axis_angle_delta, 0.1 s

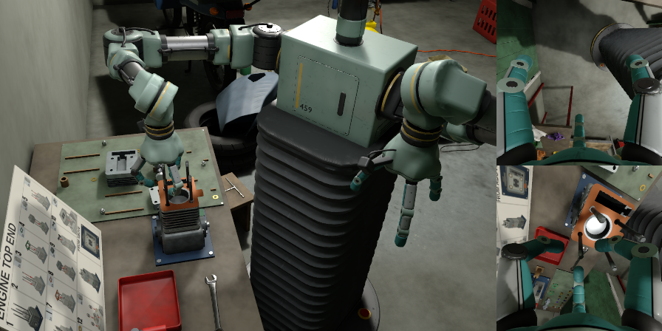R 454 -189 224, 0 0 -100, -72 69 0, 50, tips 0 -33 135, 30 16 137, -28 15 137. L 339 302 386, 0 0 -100, 0 -100 0, 142, tips 0 82 147, 71 -41 147, -71 -41 147. Base. Camera 993 471 971, -61 -47 -63, -63 77 3

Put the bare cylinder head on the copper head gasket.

right position: 0.2 -3.3 3.5; rotation: 0.26 -0.05 0.96 1.6; gripper: 9.6; thumb: 0.0 -2.7 1.2; index: 2.2 1.4 1.0; middle: -2.4 1.5 1.0
left position: 0.0 0.1 0.0; rotation: 1.00 -0.04 -0.04 0.1
base: 0.0 0.0 0.0
